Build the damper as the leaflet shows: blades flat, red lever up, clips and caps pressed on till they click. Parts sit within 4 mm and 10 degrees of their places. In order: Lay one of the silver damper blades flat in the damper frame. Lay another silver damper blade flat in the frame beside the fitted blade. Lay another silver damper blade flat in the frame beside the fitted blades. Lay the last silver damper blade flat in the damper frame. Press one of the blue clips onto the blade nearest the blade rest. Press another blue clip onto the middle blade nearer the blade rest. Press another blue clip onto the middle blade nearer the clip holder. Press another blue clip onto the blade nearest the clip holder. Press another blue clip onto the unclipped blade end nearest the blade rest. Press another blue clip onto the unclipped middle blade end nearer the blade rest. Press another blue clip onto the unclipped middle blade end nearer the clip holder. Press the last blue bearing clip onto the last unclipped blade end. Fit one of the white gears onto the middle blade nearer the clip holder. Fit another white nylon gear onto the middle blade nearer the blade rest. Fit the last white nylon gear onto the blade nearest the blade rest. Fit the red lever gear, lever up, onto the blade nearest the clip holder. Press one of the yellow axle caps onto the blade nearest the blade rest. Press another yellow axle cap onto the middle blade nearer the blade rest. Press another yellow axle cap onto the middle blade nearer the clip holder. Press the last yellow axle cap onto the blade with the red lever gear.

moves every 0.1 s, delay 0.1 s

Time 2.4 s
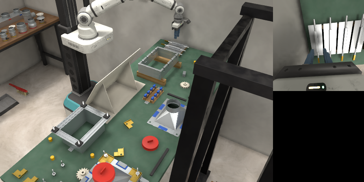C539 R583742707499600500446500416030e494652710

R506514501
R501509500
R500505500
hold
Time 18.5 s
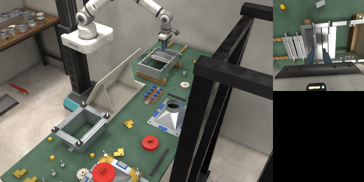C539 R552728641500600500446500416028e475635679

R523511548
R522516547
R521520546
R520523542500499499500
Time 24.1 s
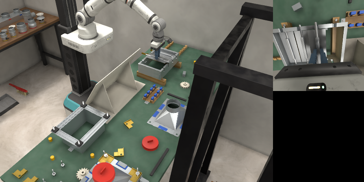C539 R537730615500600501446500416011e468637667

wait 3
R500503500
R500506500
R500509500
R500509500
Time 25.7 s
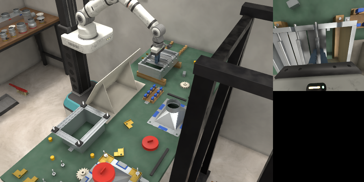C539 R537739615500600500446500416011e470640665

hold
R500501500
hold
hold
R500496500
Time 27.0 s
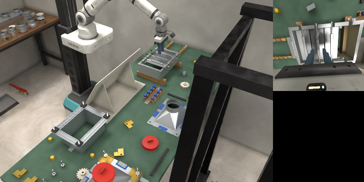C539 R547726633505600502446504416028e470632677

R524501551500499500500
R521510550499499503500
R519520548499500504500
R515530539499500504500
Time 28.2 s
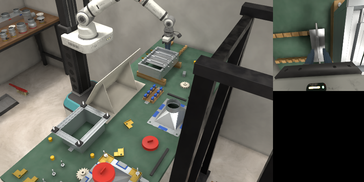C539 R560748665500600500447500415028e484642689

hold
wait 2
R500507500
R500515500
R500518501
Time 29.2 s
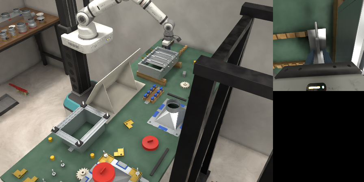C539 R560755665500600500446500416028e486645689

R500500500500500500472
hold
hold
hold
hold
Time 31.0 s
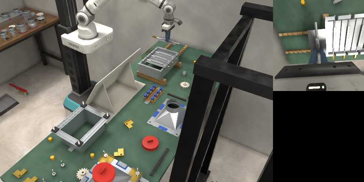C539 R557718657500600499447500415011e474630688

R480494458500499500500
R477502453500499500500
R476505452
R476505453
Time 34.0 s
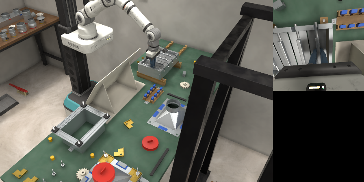C539 R529739602500600500446500416011e466642659

R499502501500500500517
hold
hold
R500501500
R500501500
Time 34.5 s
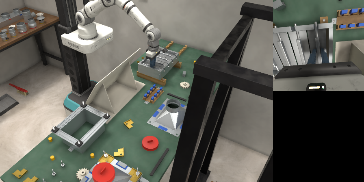C539 R529739603500600500446500416021e466642659

hold
R500497500
R500490500
R500482501500501499500
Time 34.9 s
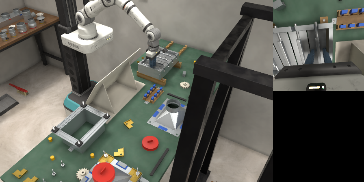C539 R529739603500600500446500416028e466641659

R499478503500503499500
R499474506499506497500
R499467511499510495500
R497462515499514493500
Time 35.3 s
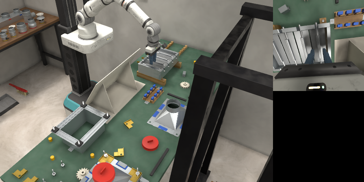C539 R529731604502600500443501418028e463637661

R497462516499516492500
R497463517499516492500
R497463518499516492500
R497463520499517492500
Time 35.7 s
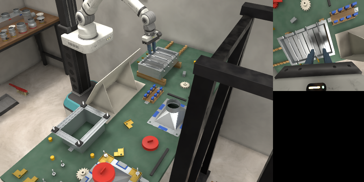C539 R528713612515599496424508435028e452620673

R496463521498517492500
R496463522498516492500
R495463523498516492500
R494463523498516492500
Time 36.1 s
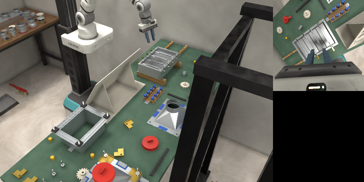C539 R526697621525596488412517455028e441610685

R494463525499516492500
R494464524499515492500
R494468522499512494500
R496475517499508496500
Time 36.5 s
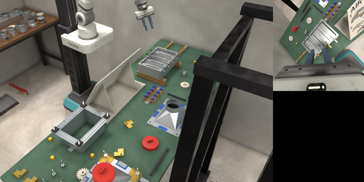C539 R523681631532592479407527476028e430603696

R498483511
R499491506
R499496502501500500500
hold
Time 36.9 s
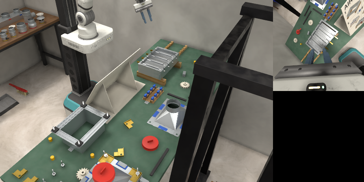C539 R522675635533592477406529480028e427602699

R500500500
hold
B500500499
B500500494
B500500487
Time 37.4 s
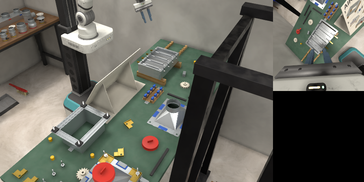C539 R522675635533592478406529481028e427602699

B500500478
R499500500 B500500469
R499500499 B500499459
B500499451
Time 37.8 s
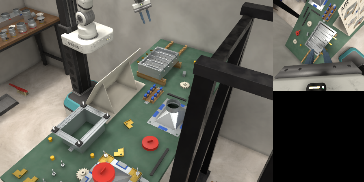C539 R519674631533592477406529484028e426602698

B499499442
B499498436
R499500500 B500497428
B501497421
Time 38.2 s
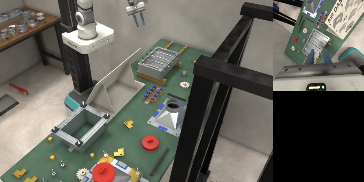C539 R507674616529592473404529496028e423602694

B500496412
R500500499 B499496405
B500494400
R499500499 B501492395
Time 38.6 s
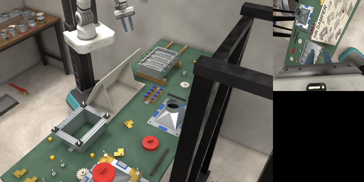C539 R487674598524592468405529513028e418602689

R499501498500501500500 B500493389
R500499502 B500491385
B502488385
B502488383
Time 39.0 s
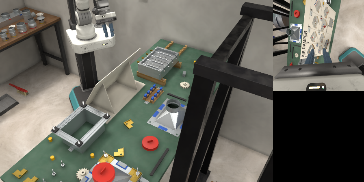C539 R456674581516592463411529535028e410602685

B500488379
R501498503 B502484382
B504481389
B500485391
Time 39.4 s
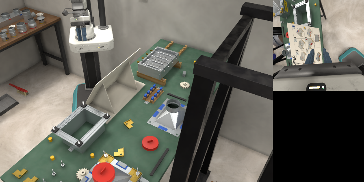C539 R415674568505592460424529558028e400602682

B499483389
B502476403
B499479406
R505499502 B497479399
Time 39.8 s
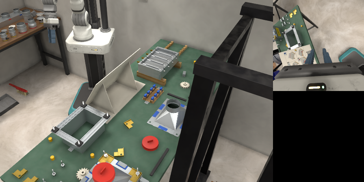C539 R374676566495592461442529576028e391602681

B500472412
B499472421
B496474416
B498469422
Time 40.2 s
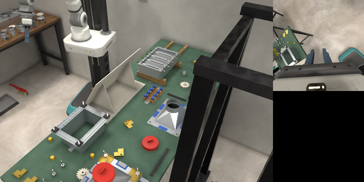C539 R340675575485592463462529588028e383602681

R496501499 B498466432
B495468433
B496466433
B497463442
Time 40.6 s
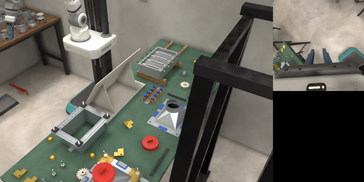C539 R318674585479592466477529593028e377602683

R497502500 B497463442
B497462443
B499461451
R498501499500499500500 B500460455
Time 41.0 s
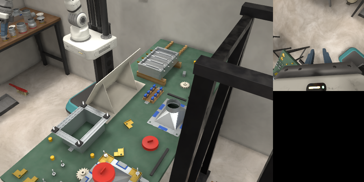C539 R305674594476592468487529595028e374602685

B501460459
R501500500 B503460469
hold
R500500500 B506459490
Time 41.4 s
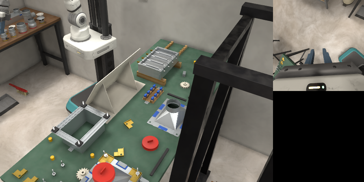C539 R298675600474592469492529595028e373602686

R501500499 B509459502
R501500499 B513459516
R499501499 B517459534
B519460549
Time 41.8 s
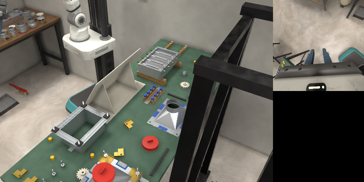C539 R292675601473592470495529595028e370602685

R502500499 B522461564
B525462576
R501500498 B527463587
B530464597
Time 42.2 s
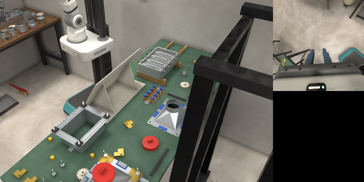C539 R295675591475592469490530595028e368602679

B533466604
B536469611
R501501498 B537470618
B539472625
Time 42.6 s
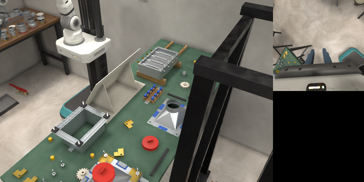C539 R307675569480592465476529592028e366602668

R501500500 B540475629
R501501498500499500500 B541478633
B541479639
B542484642
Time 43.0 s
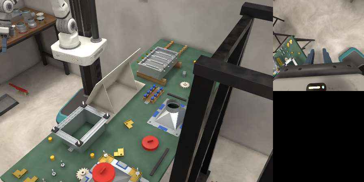C539 R333675539489592462454529584028e366602647

B542488645
R503502497 B539489648
B540495650
B543502642
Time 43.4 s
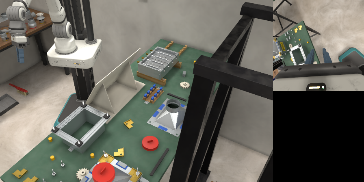C539 R366674517499592460434530569028e372602628

B542503641
B541503643
B546511630
B546514613
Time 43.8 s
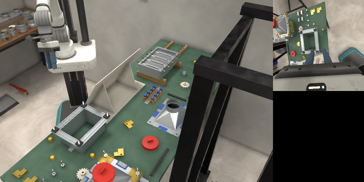C539 R414673506513591461416531544028e387602612

B540507599
R487493504 B541511596
B541518573
B537513565
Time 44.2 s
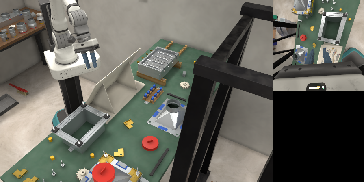C539 R455673505522591465407531521028e398602603

R492498500 B533512563
R491494501499501499500 B532517551
B529518553
B525517555
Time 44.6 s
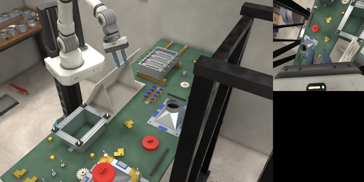C539 R491674509528591470405530502028e414602593

B524520547
B521523539
B517522539
B514523533
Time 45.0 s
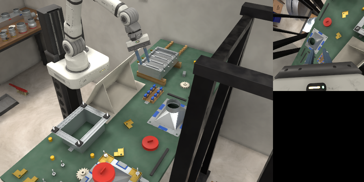C539 R517675517531592475405529487028e426602588

B512526522
B508526517
R499500499 B505526511
B503528502
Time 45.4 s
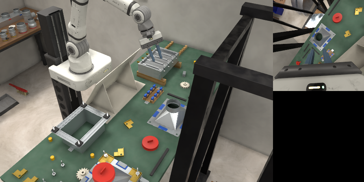C539 R531675526534592479407529477028e434602586

hold
hold
hold
hold
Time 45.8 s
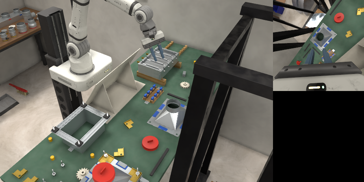C539 R532675524534592479407529477028e434602585

hold
hold
R501505503 B500500500
R502512508501501500500
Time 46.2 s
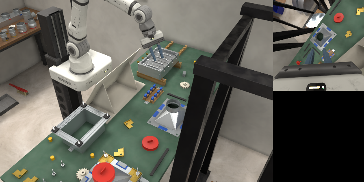C539 R531675525534591479407529477028e434602585

R504522514502504502500
R505530518503508503500
R506539523505512504500
R507544526507514505500
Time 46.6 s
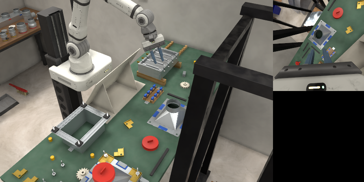C539 R533685531530593479405527486028e439603585

R507547528507515505500
R506547528507516505500
R506547528507516505500
R507547527507516505500
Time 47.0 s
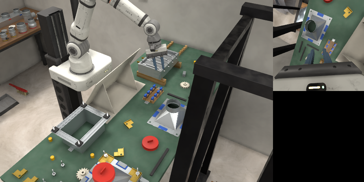C539 R535706543517597483403519511028e450607584

R507548527507516505500
R506548527508516505500
R506548526508516504500
R507547525508515503500
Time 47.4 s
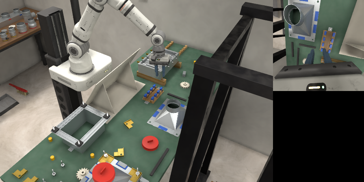C539 R538726555506599491407509536028e464615583

R506544522507513503500
R505539517506510503500
R503530510504506502500
R501521505502503501500
